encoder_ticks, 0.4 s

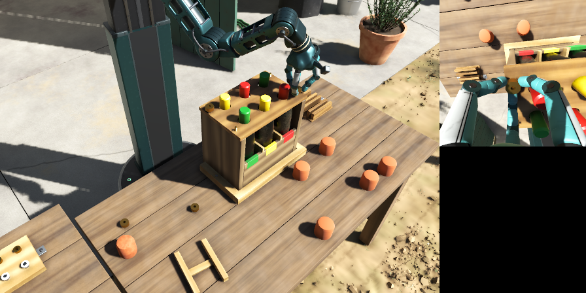R joints -33 34 93 20 -91 155, 488 308 291, 0 0 -100, -42 -91 0, 23, tips 0 -20 151, 17 10 151, -17 10 152. Torso joints 743. Base. Camera 1212 -408 1037, -60 35 -72, 51 86 0
1675,2430,3109,2276,1011,3809,23,0,-20,151,17,10,151,-17,10,152,743,0,0,2048

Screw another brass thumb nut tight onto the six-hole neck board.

1699,2461,3050,2406,945,3617,25,0,-21,151,18,10,151,-18,10,152,744,0,0,2048
